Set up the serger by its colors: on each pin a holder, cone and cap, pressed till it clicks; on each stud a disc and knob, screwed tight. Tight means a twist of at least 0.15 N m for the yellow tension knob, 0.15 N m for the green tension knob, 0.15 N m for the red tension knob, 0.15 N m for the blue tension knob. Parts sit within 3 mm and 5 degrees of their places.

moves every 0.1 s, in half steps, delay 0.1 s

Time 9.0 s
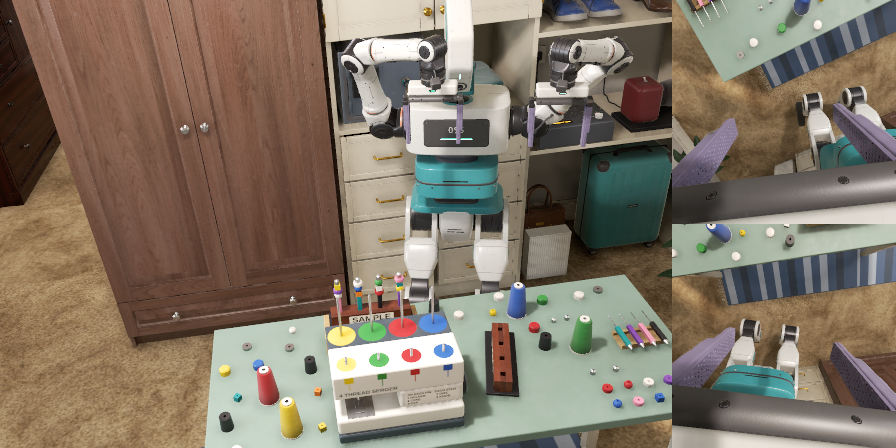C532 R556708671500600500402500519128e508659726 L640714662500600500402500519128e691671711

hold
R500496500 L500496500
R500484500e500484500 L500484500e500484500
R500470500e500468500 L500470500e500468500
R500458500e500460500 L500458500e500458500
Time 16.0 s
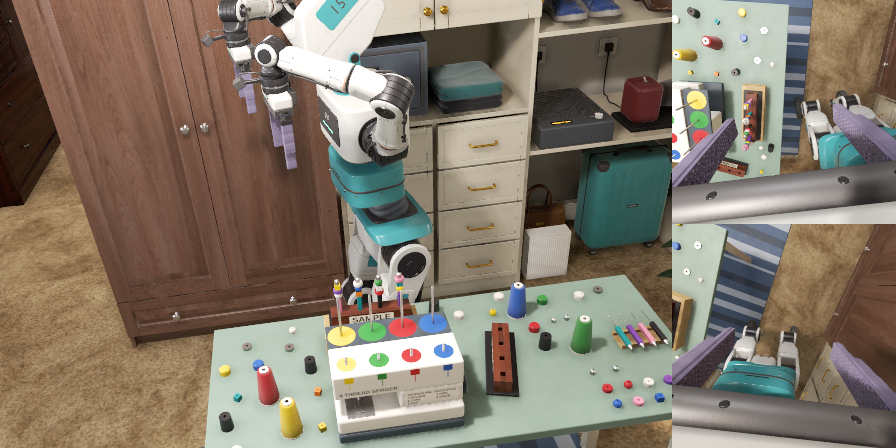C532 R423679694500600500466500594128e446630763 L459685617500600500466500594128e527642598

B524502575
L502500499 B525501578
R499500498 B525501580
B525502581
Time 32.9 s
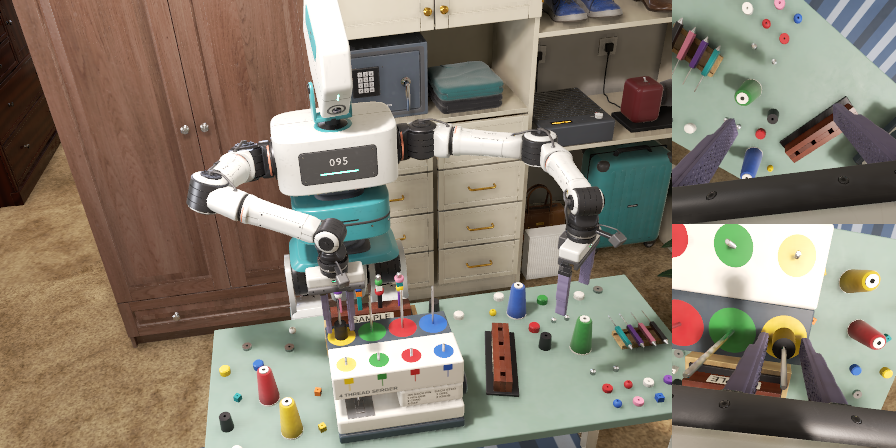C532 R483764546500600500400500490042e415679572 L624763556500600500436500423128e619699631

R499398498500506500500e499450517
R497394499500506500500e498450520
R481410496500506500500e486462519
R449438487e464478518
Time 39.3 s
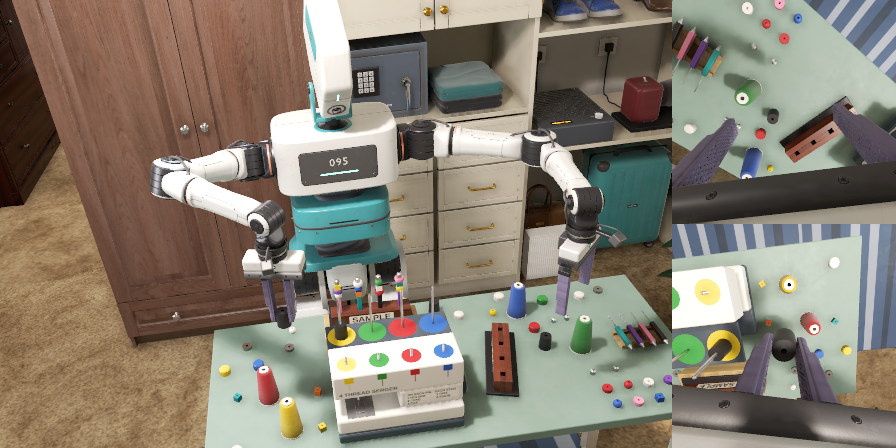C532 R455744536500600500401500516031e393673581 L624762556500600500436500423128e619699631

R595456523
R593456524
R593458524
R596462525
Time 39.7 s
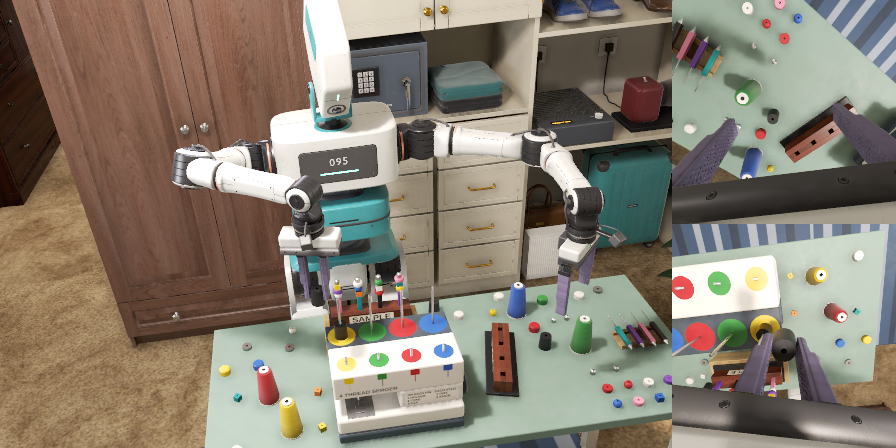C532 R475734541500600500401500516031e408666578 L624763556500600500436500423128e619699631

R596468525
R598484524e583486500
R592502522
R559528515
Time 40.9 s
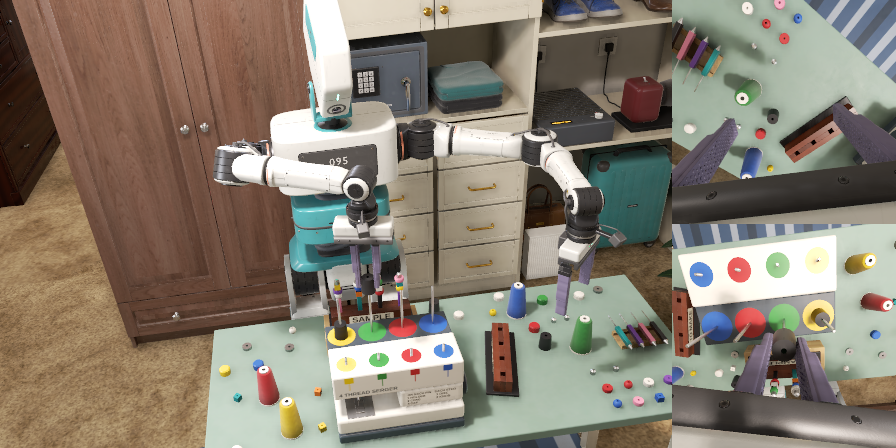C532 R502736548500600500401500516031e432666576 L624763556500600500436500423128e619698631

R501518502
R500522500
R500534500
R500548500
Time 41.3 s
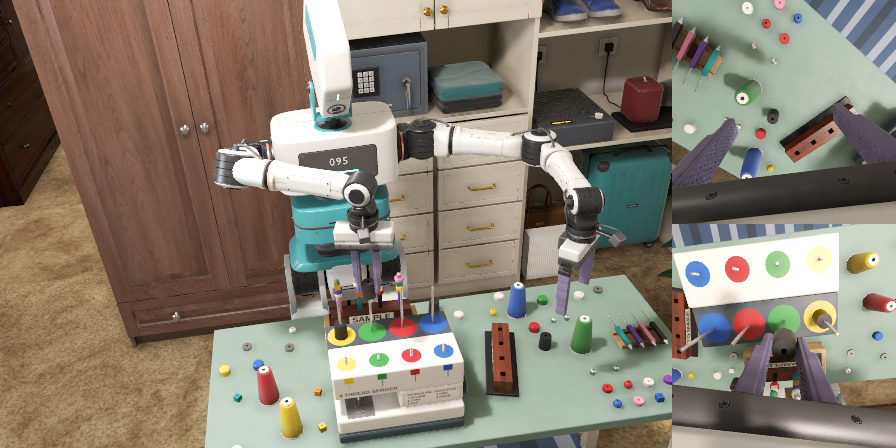C532 R502740548500600500401500516031e432667575 L624763556500600500436500423128e619698631

R500568500
R500584500
R500586500e505532490
R500578500
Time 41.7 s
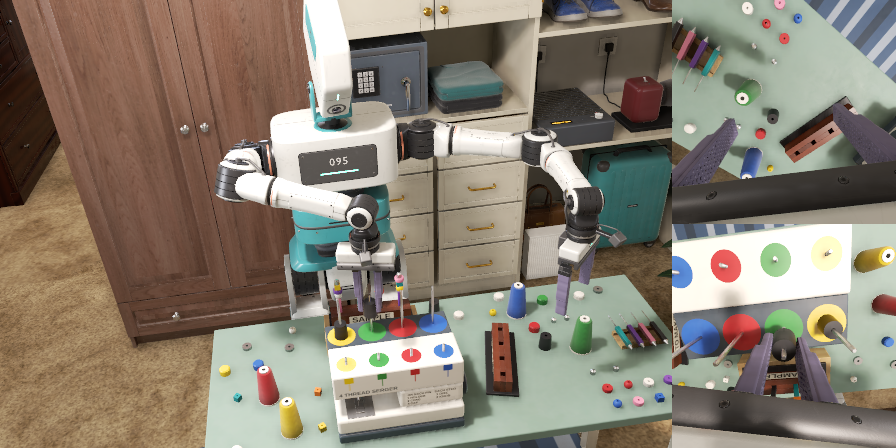C532 R502758548500600500401500516031e432675572 L624763556500600500436500423128e619699631

R500558500
R500538500
R500518500
hold
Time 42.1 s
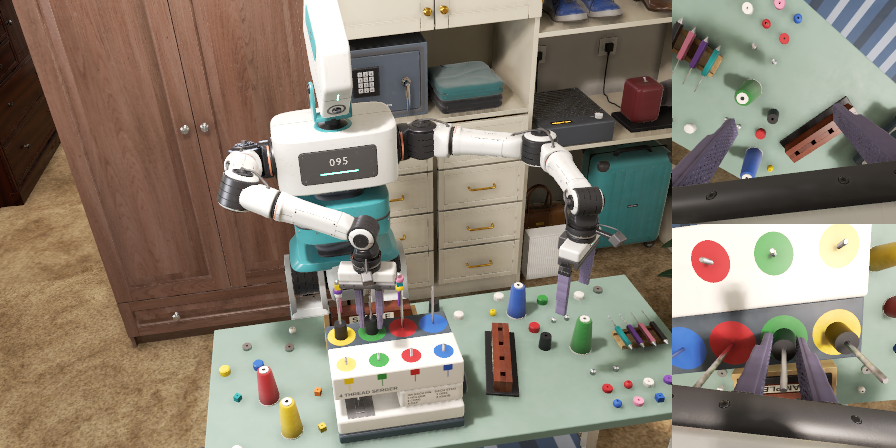C532 R502767548500600500401500516031e433679571 L624762556500600500436500423128e619699631

hold
R500500500500502500512
hold
hold
hold
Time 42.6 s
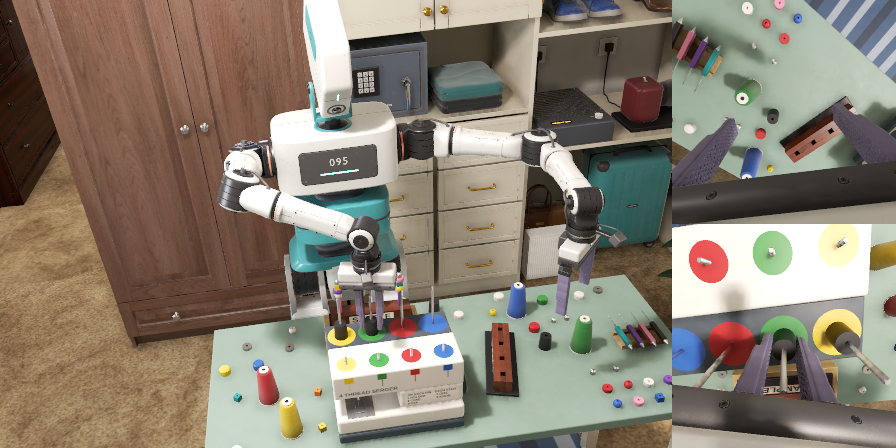C532 R502767548500600500401500517031e433680571 L624763556500600500436500423128e619699631

R500496500 L499504503
R500474500 L496522512
R500446500 L492546521
R500418500 L490572532
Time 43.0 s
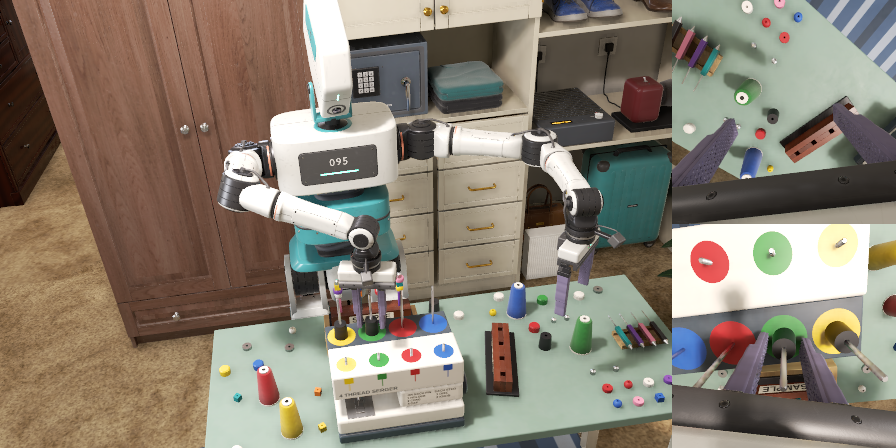C532 R502765548500600500401500517043e433679572 L623765557500600500436500423128e619699632

R500400500 L486590542500500500460
R500394500 L484596546500500500460
R498394501 L484596546500500500460e508512531
R488396500 L484596543e505510523
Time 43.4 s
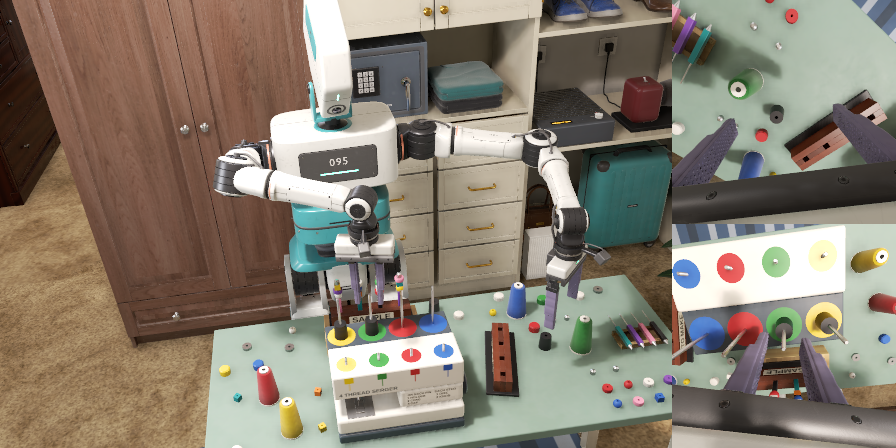C532 R502745548500600500401501517043e431670574 L620783565500600500436500423128e622703639

R472406497 L485594540500500500460e502514515
R442450494 L488580529500500500460e500516507
R412498492501500502519 L493560516e498514497
R400532492 L497532507
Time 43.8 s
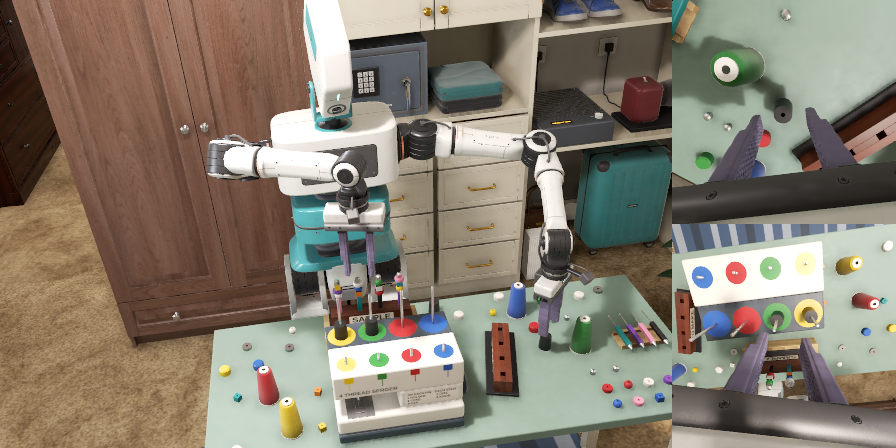C532 R495726548500600500401500517043e426662578 L617803574500600500436500423048e622706643

R400546492e411514509 L499510503
R403550493
R406550493
R406552493
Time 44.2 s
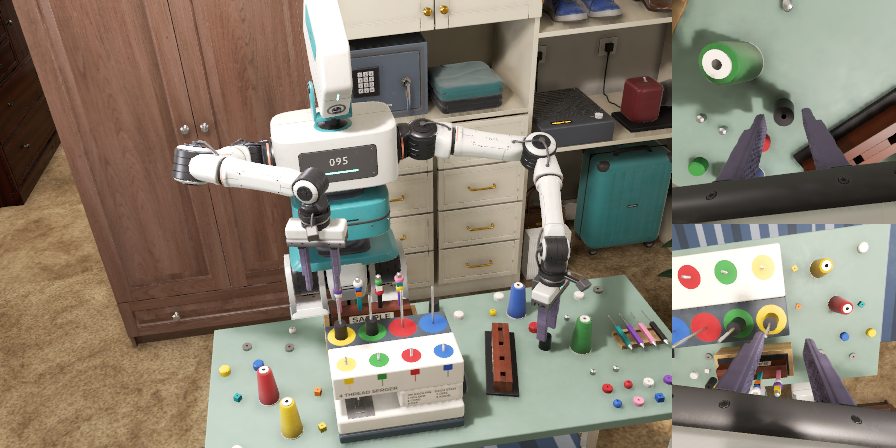C532 R471736546500600500401500517062e402667580 L617807575500600500436500423048e622707642

R405550491
R405550491e429526526
R403550493e432524531
R406550493498500501500
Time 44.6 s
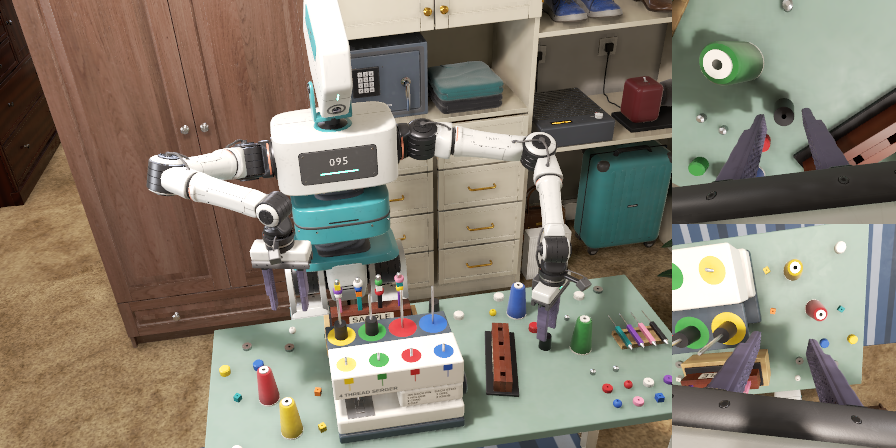C532 R450748544500600500401500517062e386673585 L617807574500600500436500423048e622707642

R406550493
R405550491
R408548492
R422540492
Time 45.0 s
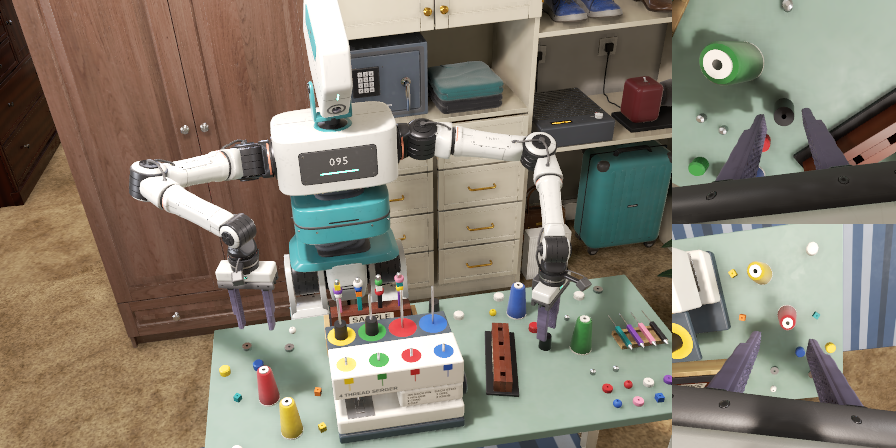C532 R432757542500600500401500517062e376679591 L617807574500600500436500423048e622707642

R440530495
R468516499
hold
hold
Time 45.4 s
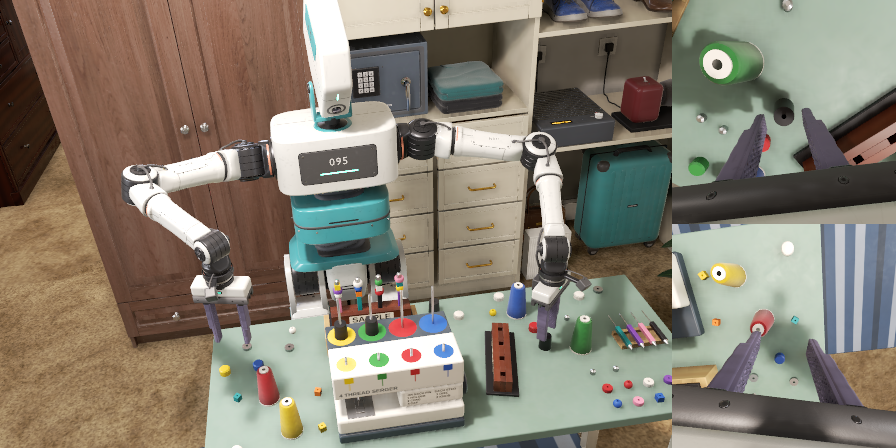C532 R419764541500600500401500517062e369684596 L617807574500600500436500423048e622707642

R502500499
L500502500
L500516500
L502532499
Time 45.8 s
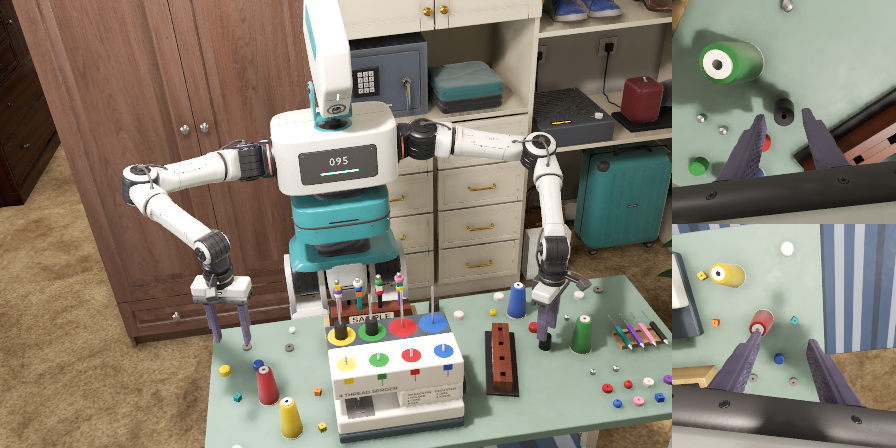C532 R419764541500600499401500517062e369684596 L617807574500600500436500423048e622707642

L502538499
L500534500
L500520500
L500508500
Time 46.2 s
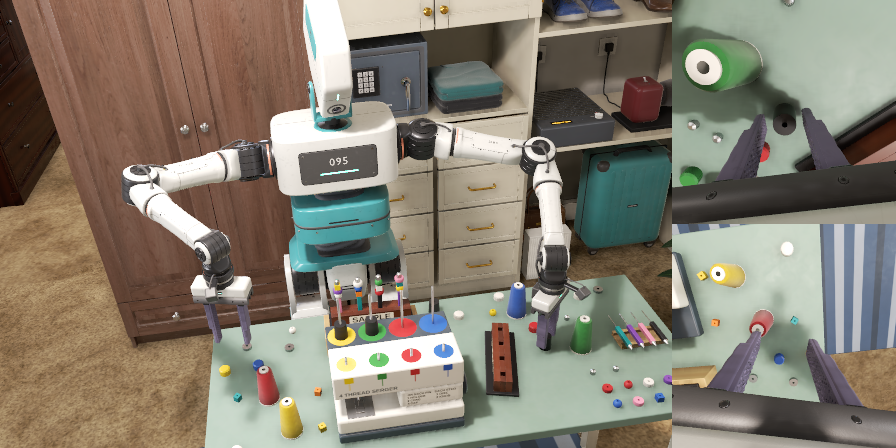C532 R419764541500600499401500517062e369684596 L617814574500600500436500423048e621710640

hold
L500500500500500500477
hold
hold
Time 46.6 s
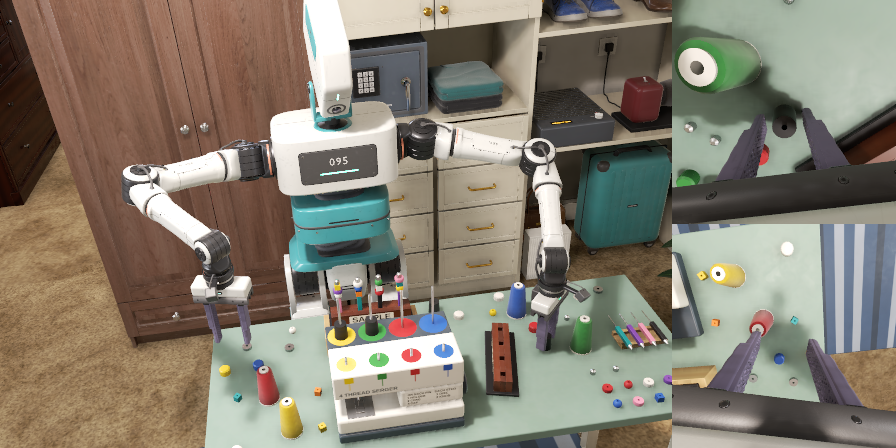C532 R419764541500600499401500517062e369684596 L617815574500600500436500423048e621710639

hold
hold
hold
L500500500500500500493
hold
L500500500500500500504
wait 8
L499476498
L497450499
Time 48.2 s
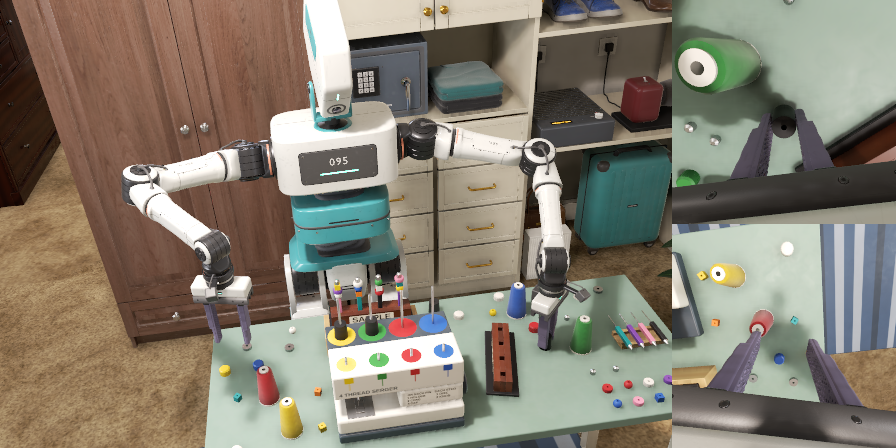C532 R419764541500600499401500517062e369684596 L617815574500600500436500423030e621710639

L486424497
L474412493
L460408490500500500500
L449414487
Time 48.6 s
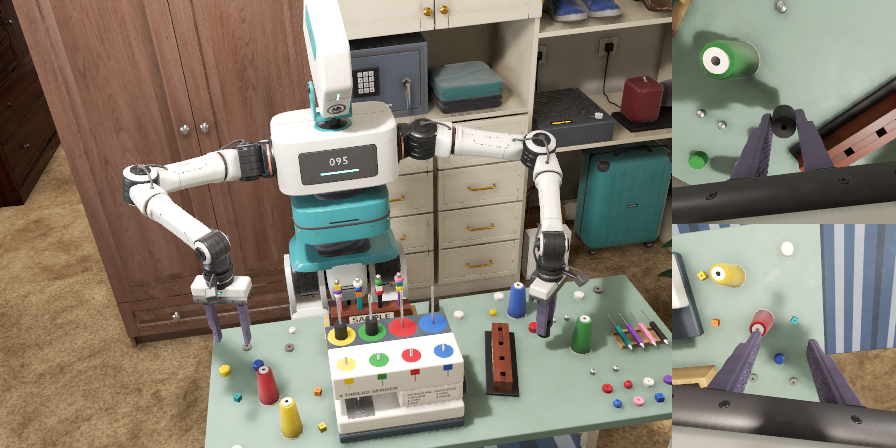C532 R419764541500600499401500517062e369684596 L613798573500600500436500423030e622705644

L440420483
L434424482
L431428480e494482468
Re503490501 L428432479
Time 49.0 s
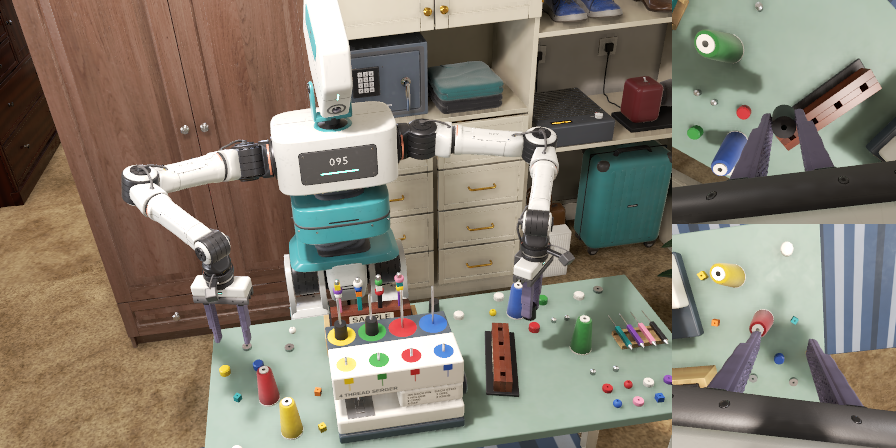C532 R419764541500600499401500517062e369684596 L600780569500600500436500423030e622702640

L425434479
L423436480
L422436478
L422436478
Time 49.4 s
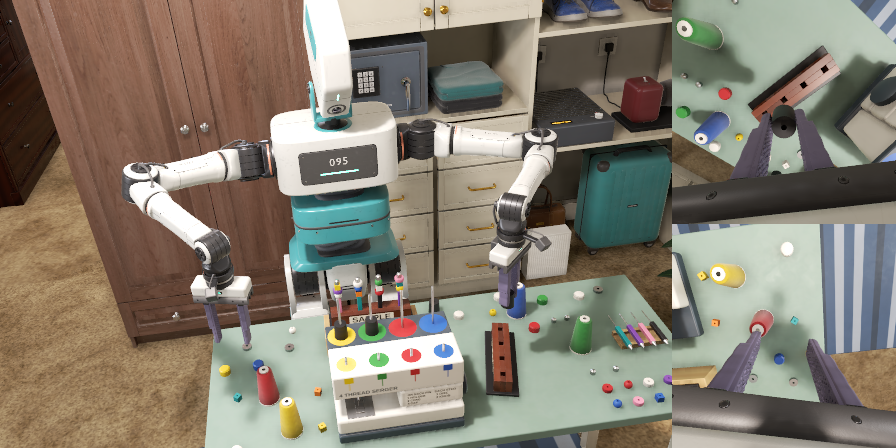C532 R419764541500600499401500517062e370683596 L583765565501600500436500423030e618699629

L424436477
L425436479
L423436480
L422436478
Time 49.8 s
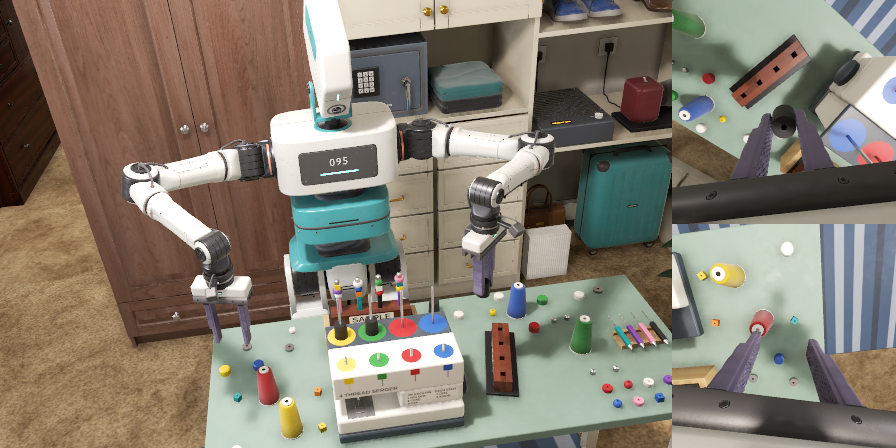C532 R419764541500600499401500517062e370683596 L567751560500600500436500423030e611694616

L422438478e453462444
L422440478
L422442478
L422450478e446464456
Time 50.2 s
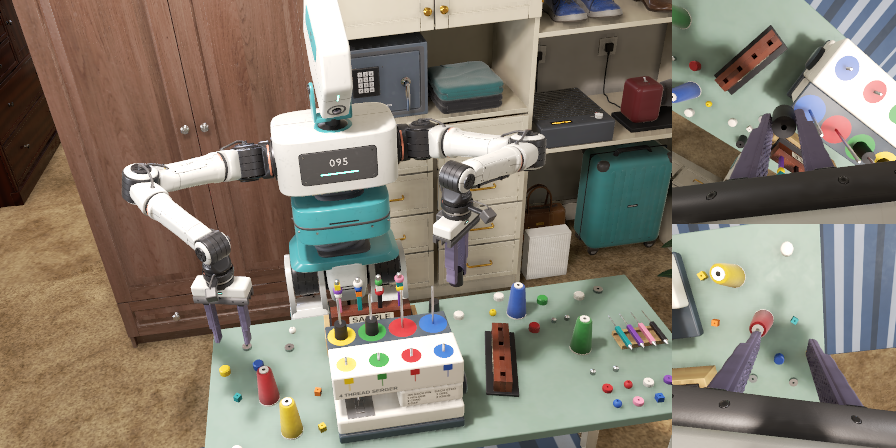C532 R419764541500600499401500517062e370683596 L552739555501600500436500423030e603688607

L443482484e461468472
L470516490e484488489
R500500500 L491520496
hold
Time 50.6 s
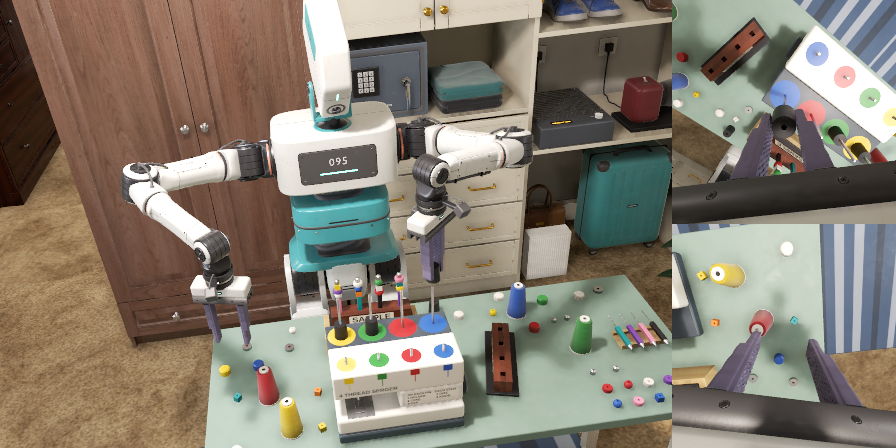C532 R419764541500600499401500517062e370683596 L539735552501600500436501423030e595682600

hold
hold
L501508502
L501516502
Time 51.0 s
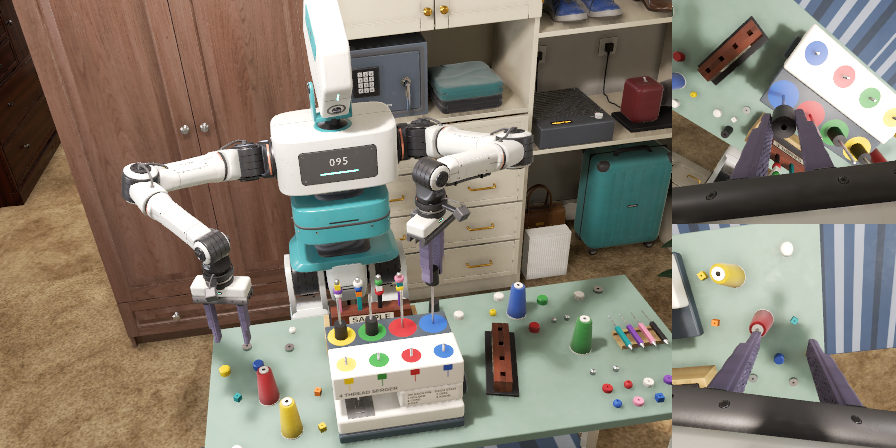C532 R419764541500600499401500517062e370683596 L539736552500600500436500423030e595682600

L501520502
L500522500
L500534500
L500548500
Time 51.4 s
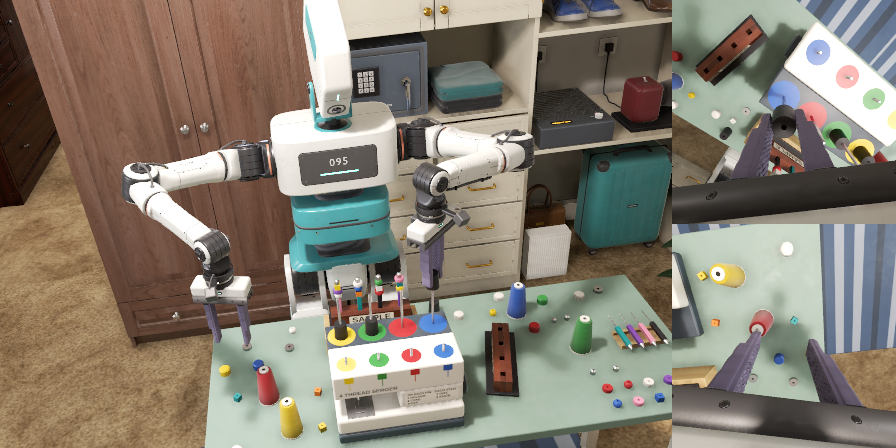C532 R419764541500600499401500517062e370683596 L539740552500600500436500423030e596684600

L500568500
L500584500
L500586500
L500578500
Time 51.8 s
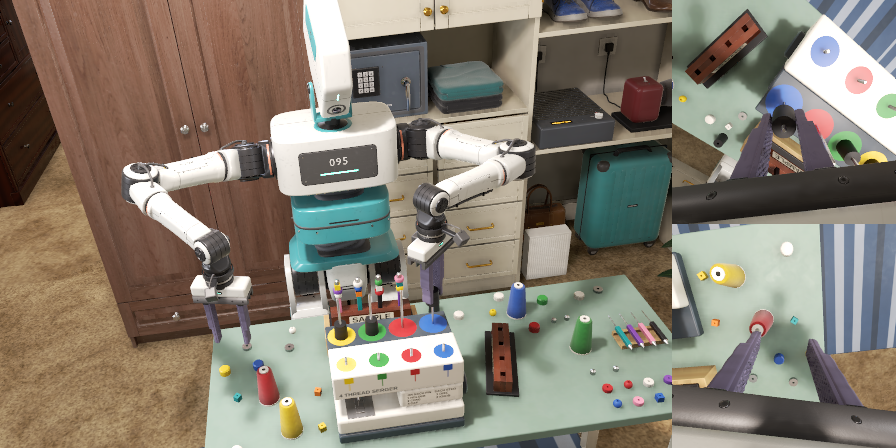C532 R419764541500600499401500517062e370683596 L539754552500600500436500423030e597691600

L500558500
L500538500
L500518500
hold
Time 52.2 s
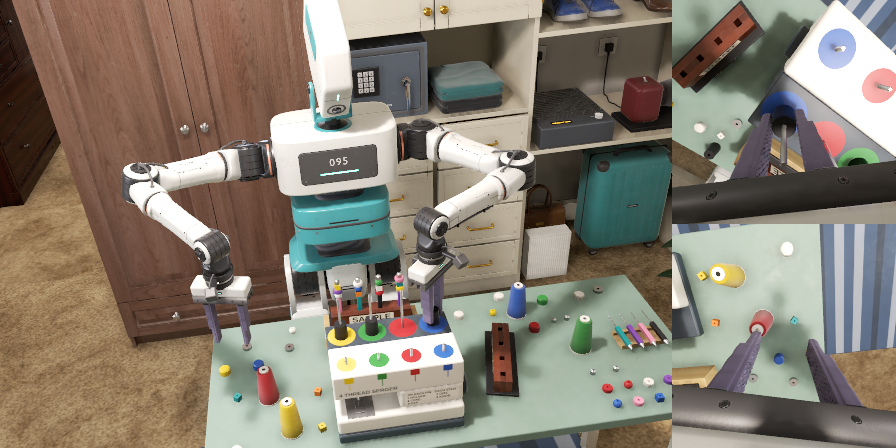C532 R419764541500600499401500517062e370683596 L539767552500600500436500423030e597697600

hold
L500500500500500500512
hold
hold
hold
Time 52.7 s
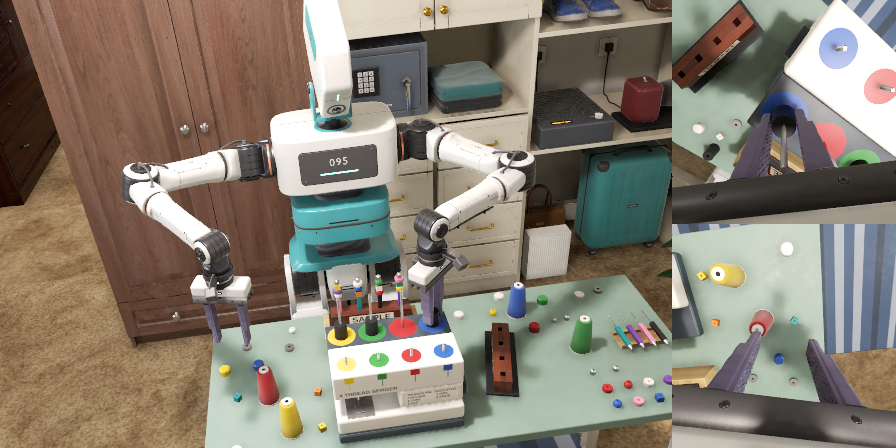C532 R419764541500600499401500517062e370683596 L539768552500600500436500423042e597697600

L500488500
L500464500501502502500
L500434500502506503500e498466501
L498410501505510504500
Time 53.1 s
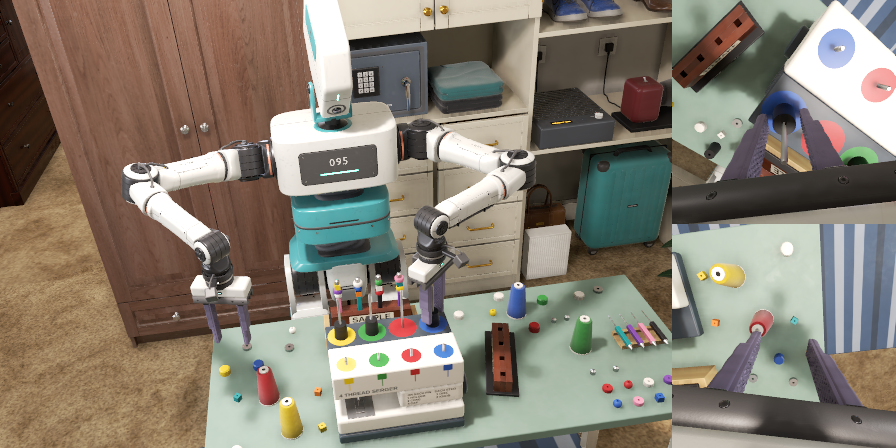C532 R419764541500600499401500517062e370683596 L539764552500600500436500423042e597696600

L499398503506512506500
L498394501506512506500
L500406512506512506500
L502430529506512506500
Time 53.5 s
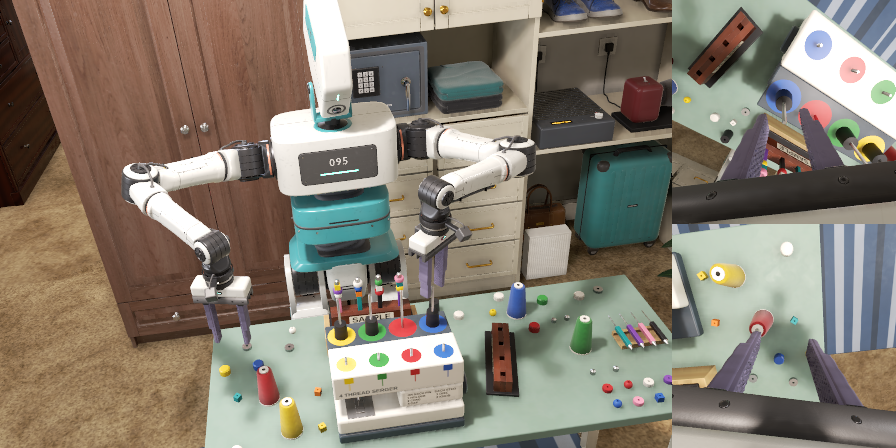C532 R419764541500600499401500517062e370683596 L539743552496600504430500429042e596687600

L507474548505510504500
L510528565507510503500
L512564575508512505506
L512572580508512505500e547530544
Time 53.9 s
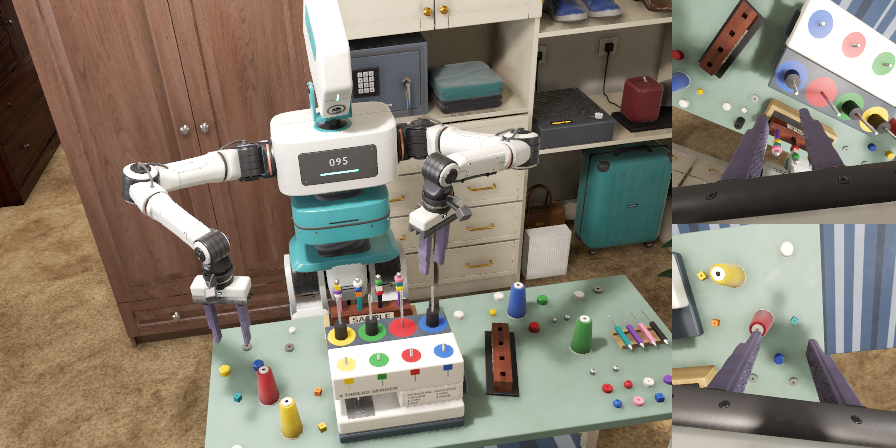C532 R419764541500600499401500517062e370683596 L540737562493599508424500435042e601686605

L512572580508512505500
L511570578508512505500
L511572578508512505500
L512570580508512505500
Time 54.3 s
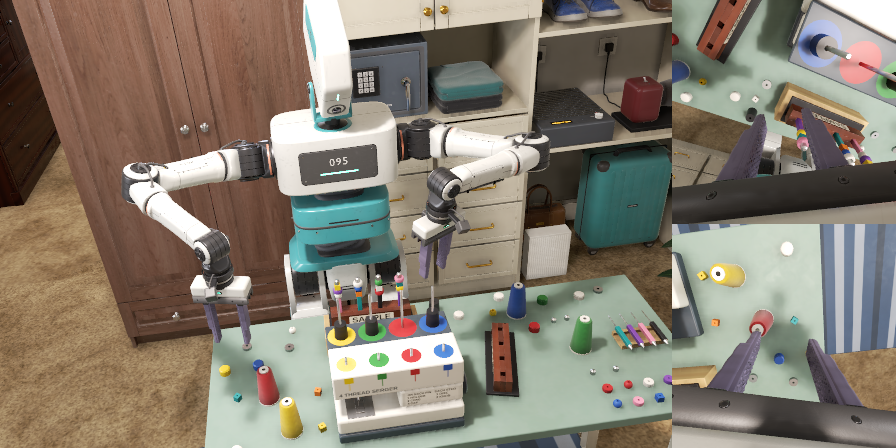C532 R419764541500600499401500517062e370683596 L543753580490599514418500442048e610693614

L512570580508512505500
L514570579508512505500
L514570579508510505500
L512570580508510505500
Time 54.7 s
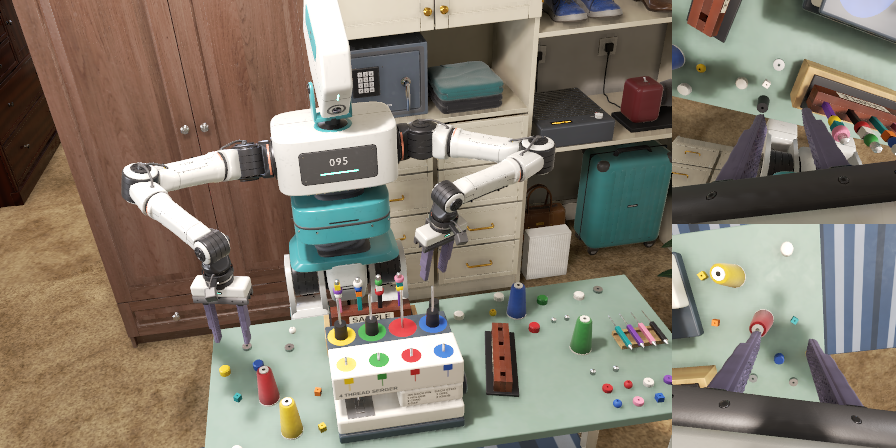C532 R419764541500600499401500517062e369683596 L545768597488597520413500450048e616701625

L510572576507512503500
L512576571507512503500e509520532
L510584553509512504500e506520517
L506594529507512503500
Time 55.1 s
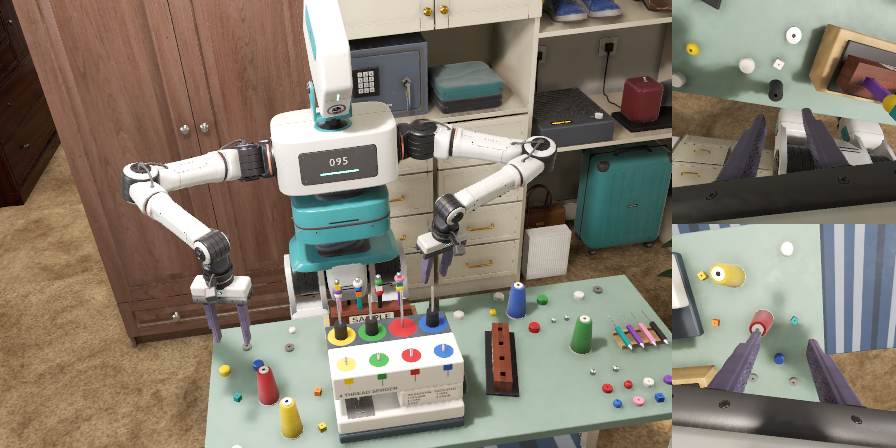C532 R419764541500600499401500517062e369683596 L548785614488596526409500457048e620706634

L502590511506510501500
L499574503506506501500
L500548500503504501500
L500520500
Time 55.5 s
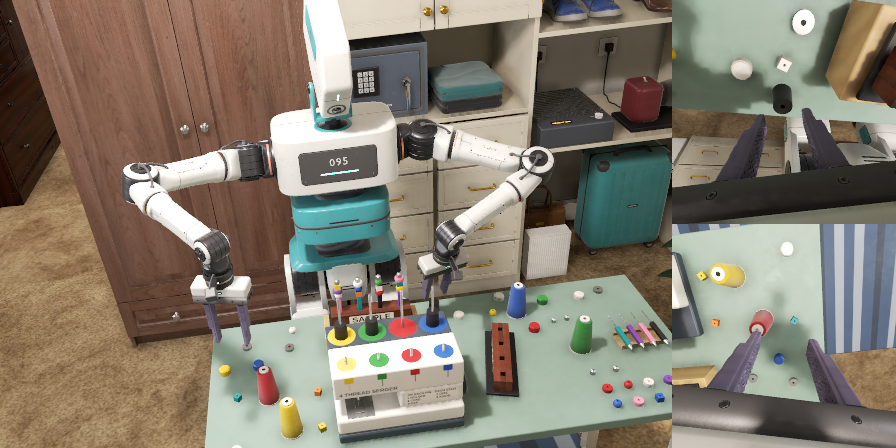C532 R419764541500600499401500517062e370683596 L548803618488594532407500464048e618713631

hold
hold
hold
hold
L502518499
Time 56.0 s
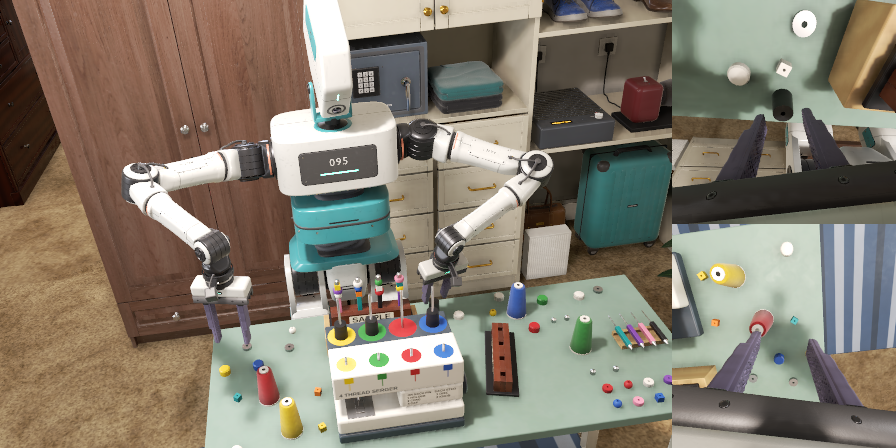C532 R419764541500600499401500517062e370683596 L548806618488594532406500465048e617714630

L503536501
L501542502
L500538500
L500524500
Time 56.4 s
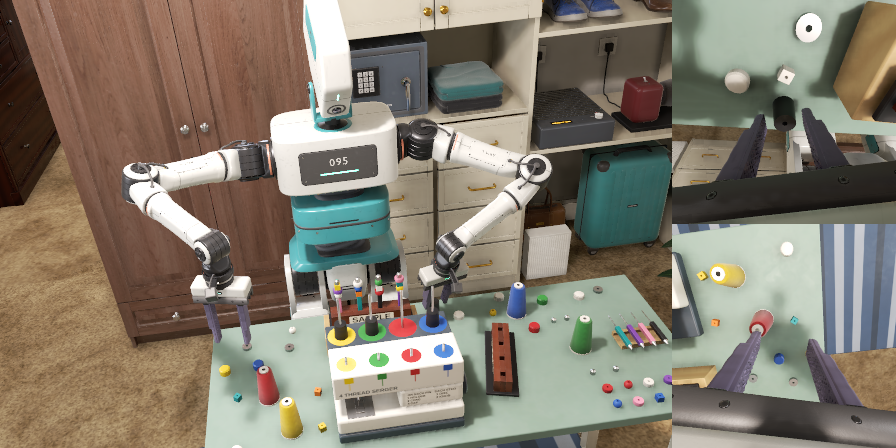C532 R419764541500600499401500517062e370683596 L549812618488594532406500465048e616717629

hold
hold
L500498500500500500477
hold
hold
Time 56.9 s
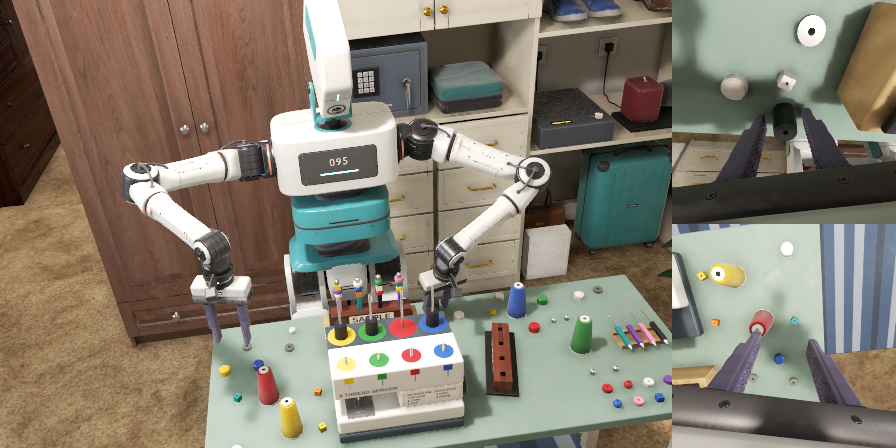C532 R419764541500600499401500517062e370683596 L549815618488594532406500465048e616718629

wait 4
L500500500500500500492
hold
hold
L500476500
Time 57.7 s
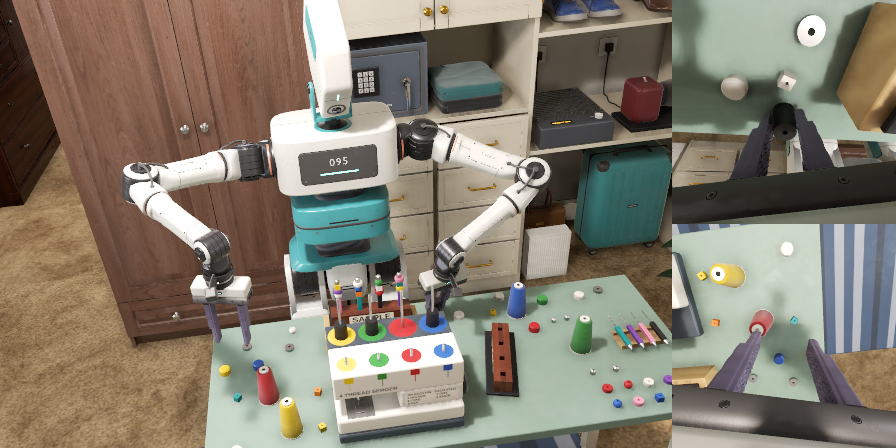C532 R419764541500600499401500517062e370683596 L549815618488594532406500465030e616718629

L500448500
L500422500
L499406498e516456514
L497398495
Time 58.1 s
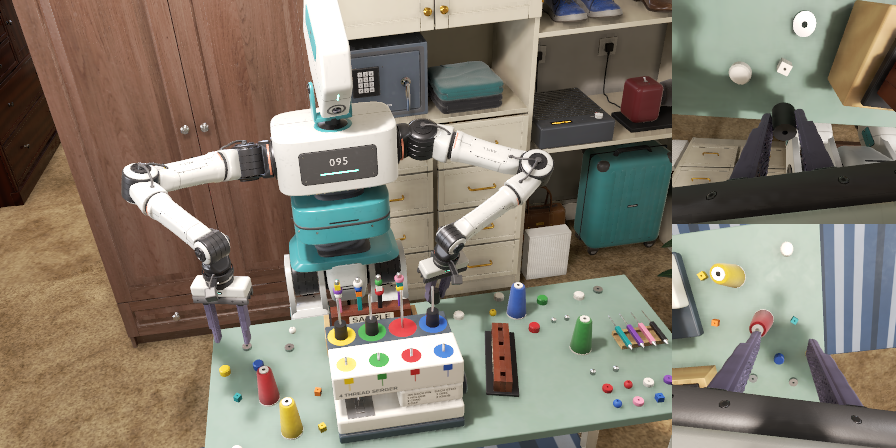C532 R419764541500600499401500517062e370683596 L549802618488594532406500465030e618714631

L494396487
L492398479
L486402471
L483406461
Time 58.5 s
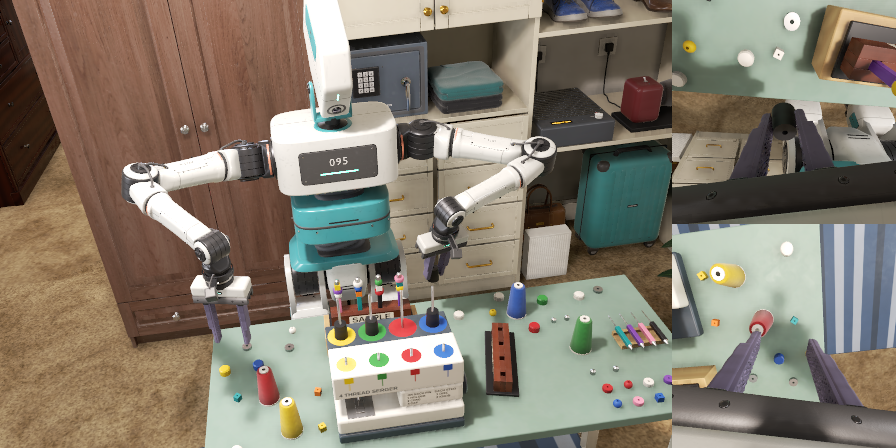C532 R419764541500600499401500517062e370683596 L547780614488594531406500465030e619706632

L478410450
Re500500500 L474418441e473466446
L469426432
L467434426
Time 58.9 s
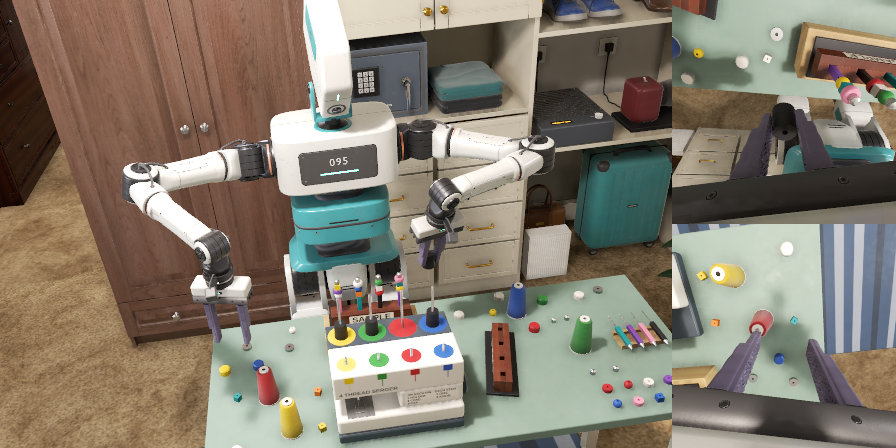C532 R419764541500600499401500517062e370683596 L543761603488594532406500465030e615699623

L466440420
L464446416498500501500
L463452415
L464454414e441470445
